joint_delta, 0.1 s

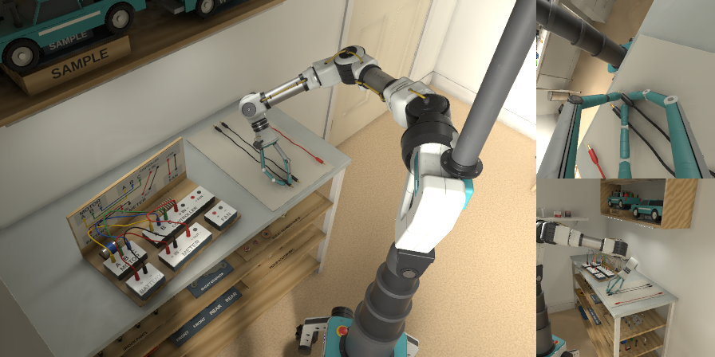R joints 70 60 -96 82 119 -89 52, 383 -365 819, -54 41 -73, 59 -44 -68, 18, tips 0 -17 199, 13 6 199, -14 6 199. Torso joints 417. Base. Camera 284 821 2107, 9 -67 -73, -98 -19 4

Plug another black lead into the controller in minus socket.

R498499499500500501499482t500506500i482492493m519493493 B500500500
